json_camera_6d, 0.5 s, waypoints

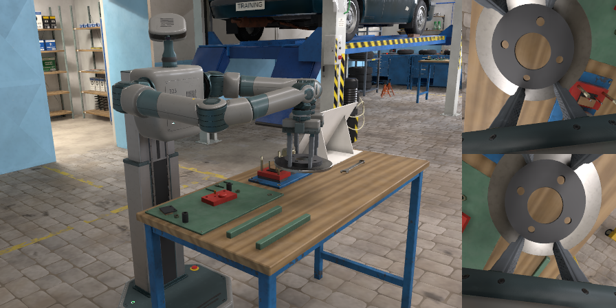R 252 38 1599, 0 98 22, 95 7 -31, 62. L 300 0 1739, 5 95 31, -95 -5 30, 62. Base. Camera 621, -3 -96 -27
{"right": {"position": [0.252, 0.038, 1.599], "rotation": [0.317, -0.211, 0.924, 0.948, 0.069, -0.310], "gripper": 0.062}, "left": {"position": [0.300, 0.000, 1.739], "rotation": [-0.298, 0.310, -0.903, -0.953, -0.051, 0.298], "gripper": 0.062}, "base": [0.000, 0.000, 0.000]}

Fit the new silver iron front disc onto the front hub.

{"right": {"position": [0.256, 0.025, 1.617], "rotation": [0.303, -0.261, 0.916, 0.952, 0.054, -0.300], "gripper": 0.060}, "left": {"position": [0.292, -0.005, 1.723], "rotation": [-0.302, 0.261, -0.917, -0.953, -0.049, 0.300], "gripper": 0.060}, "base": [-0.054, 0.053, 0.002]}
